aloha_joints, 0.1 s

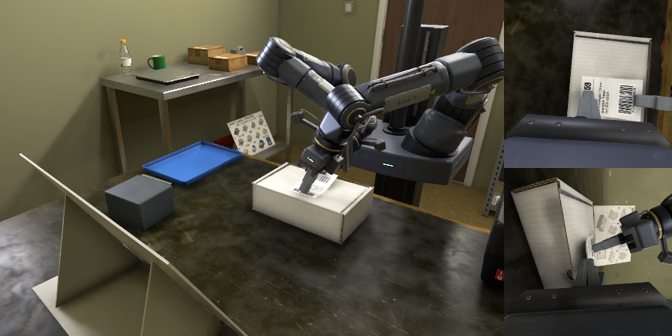R joints -1 68 41 121 -152 93 36, 513 17 92, 96 3 -29, 29 1 96, 0. L joints 4 60 36 61 -32 66 -60, 609 23 90, 1 -38 -93, -100 -3 0, 0. Torso joints 540. Base. Camera 1314 444 515, -70 -58 -42, -63 77 -1
[0.075, 1.049, 0.622, 1.071, -0.551, 1.152, -1.045, 0.00, -0.021, 1.192, 0.714, 2.105, -2.647, 1.624, 0.633, 0.00, 0.540, 0.000, 0.000, 0.000]

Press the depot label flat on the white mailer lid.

[0.076, 1.058, 0.621, 1.069, -0.553, 1.150, -1.055, 0.00, -0.020, 1.186, 0.717, 2.108, -2.643, 1.620, 0.630, 0.12, 0.539, 0.000, 0.000, 0.000]
